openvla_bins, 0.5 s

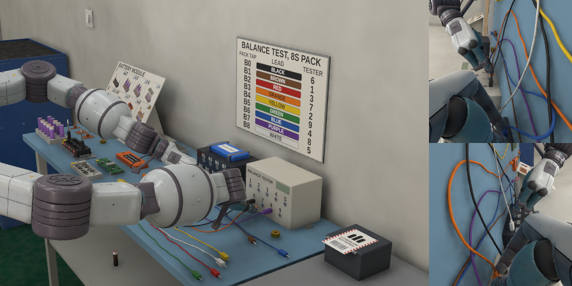R 99 185 1700, 63 43 64, -55 -34 76, 0, tips 21 44 153, 24 71 154, 9 56 78. L -23 125 1869, 69 45 57, -55 -18 81, 0, tips 17 -46 154, 24 -72 156, 9 -56 78. Base. Camera 763, 0 -95 -32

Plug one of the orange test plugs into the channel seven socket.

133 125 125 128 128 128 1 128 128 128 128 128 128 128 128 128 131 126 133 128 125 127 0 128 128 128 128 128 128 128 128 128 128 128 128
